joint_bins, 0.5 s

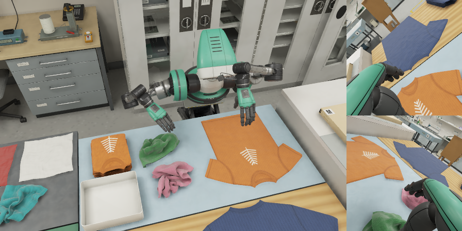R joints 12 72 56 120 113 -91 2, 420 -330 972, 2 28 -96, 84 51 17, 96, tips 15 -12 123, 21 106 124, 4 106 125, -13 107 122, -28 104 102. L joints 152 16 -82 73 90 -99 57, 571 4 1116, 0 0 -100, -100 0 0, 96, tips 15 12 123, 21 -106 124, 4 -106 125, -13 -107 122, -28 -104 102. Torso joints 76. Base. Camera 1444 -477 2077, -69 13 -71, 19 98 -1

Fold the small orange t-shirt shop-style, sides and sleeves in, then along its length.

220 130 29 137 144 142 118 255 128 128 128 128 128 128 128 128 128 128 128 128 128 128 128 128 128 128 128 128 128 128 255 128 128 128 128 128 128 128 128 128 128 128 128 128 128 128 128 128 128 128
